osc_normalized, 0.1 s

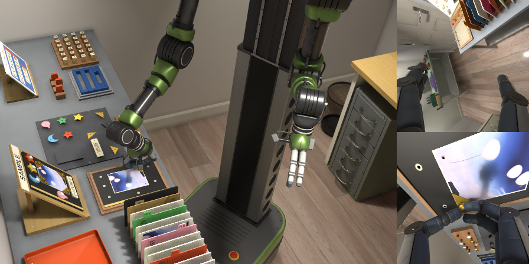R 416 -200 24, -15 -21 -97, 75 -67 2, 1, tips 0 -10 129, 12 11 131, -12 6 130. L 404 374 340, 69 32 -65, -59 -28 -76, 126, tips 0 75 145, 12 -74 147, -12 -74 147. Base. Camera 1414 688 1434, -62 -40 -68, -60 80 8

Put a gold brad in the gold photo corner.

[-0.003, -0.005, -0.011, 0.000, 0.000, 0.000, 1.00, 0.000, 0.000, 0.000, 0.000, 0.000, 0.000, 0.000, 0.000, 0.000, 0.000, 0.000, 0.000, 0.000, 0.000, 0.000, -1.00, 0.000, 0.000, 0.000, 0.000, 0.000, 0.000, 0.000, 0.000, 0.000, 0.000, 0.000, 0.000]
